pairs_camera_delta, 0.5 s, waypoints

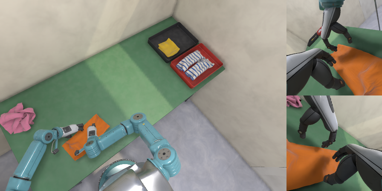R -312 247 1018, -13 39 91, -19 -91 37, 60, tips 15 9 125, 21 84 125, 4 84 125. L -418 232 1010, -11 37 92, -80 52 -30, 60, tips 15 -9 124, 21 -84 125, 4 -84 125. Base. Camera 1939, 13 -39 -91

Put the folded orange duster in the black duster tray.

R: position x=-20 y=+35 z=+9 rotation rx=-3.1 ry=+10.7 rz=+24.4 grip=-1 thumb thumb_x=+0 thumb_y=+0 thumb_z=+0 index index_x=+0 index_y=+0 index_z=+0 middle middle_x=+0 middle_y=+0 middle_z=+0 | L: position x=+17 y=-7 z=+32 rotation rx=-1.3 ry=+2.4 rz=+6.2 grip=+1 thumb thumb_x=+0 thumb_y=+0 thumb_z=+0 index index_x=+0 index_y=+0 index_z=+0 middle middle_x=+0 middle_y=+0 middle_z=+0 | base forward=+0 left=+0 turn_left=+0.0
